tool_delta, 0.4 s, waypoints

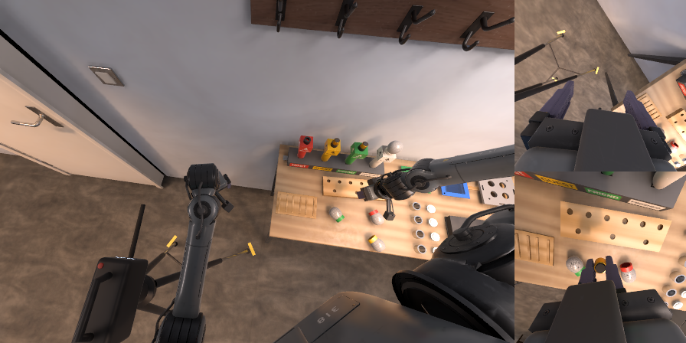R 419 826 226, -3 99 15, 97 -1 25, 21. L -150 725 206, -6 99 10, 85 0 53, 94. Base. Camera 966, 0 93 36, 100 0 0

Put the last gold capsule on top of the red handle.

R627428469500500500494 L500500500 B500500500
